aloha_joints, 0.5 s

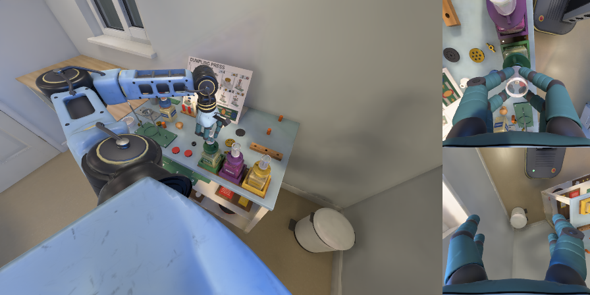R joints 0 110 31 117 -57 106 127, 343 -335 413, 0 0 -100, 0 100 0, 112, tips 19 -66 131, 19 66 131, -19 66 131, -19 -66 131. L joints 72 99 -75 129 -89 86 -140, 335 382 202, 0 0 -100, -98 -17 0, 5, tips 19 11 128, 19 -11 129, -19 -11 129, -19 12 129. Torso joints 761. Base. Head 48 52. Camera 102 56 634, 41 46 -79, 74 -67 0
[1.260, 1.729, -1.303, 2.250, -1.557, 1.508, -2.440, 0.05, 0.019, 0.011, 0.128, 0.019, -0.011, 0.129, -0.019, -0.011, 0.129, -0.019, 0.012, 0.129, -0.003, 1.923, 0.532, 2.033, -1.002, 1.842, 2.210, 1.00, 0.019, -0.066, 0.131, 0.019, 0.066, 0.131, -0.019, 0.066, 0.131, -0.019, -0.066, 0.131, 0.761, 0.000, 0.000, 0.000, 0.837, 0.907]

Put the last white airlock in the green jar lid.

[1.245, 1.727, -1.316, 2.248, -1.574, 1.487, -2.439, 0.00, 0.019, 0.001, 0.124, 0.019, 0.009, 0.118, -0.019, 0.008, 0.118, -0.019, -0.009, 0.118, -0.008, 1.930, 0.534, 2.030, -1.000, 1.839, 2.209, 1.00, 0.019, -0.066, 0.131, 0.019, 0.066, 0.131, -0.019, 0.066, 0.131, -0.019, -0.066, 0.131, 0.760, 0.000, 0.000, 0.000, 0.836, 0.907]
